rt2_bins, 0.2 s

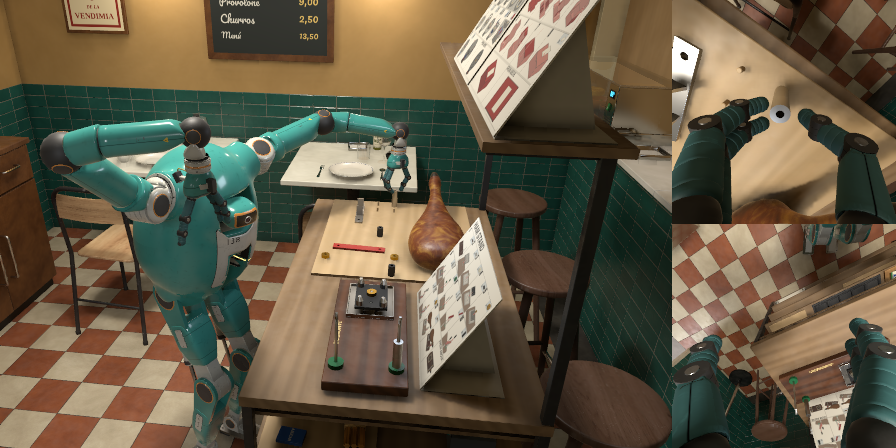R 301 -321 1194, 0 0 -100, 0 100 0, 126, tips 0 -75 146, 12 74 147, -12 74 147. L 364 707 968, 0 -1 -100, 60 80 0, 29, tips 0 23 145, 12 -23 147, -12 -23 146. Base. Camera 1169 -1206 1767, -45 79 -42, 87 50 1

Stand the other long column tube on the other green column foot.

0 128 128 128 128 128 128 0 128 128 128 128 128 128 128 128 128 127 128 121 128 128 128 194 128 128 128 128 128 128 128 128 128 128 128 128
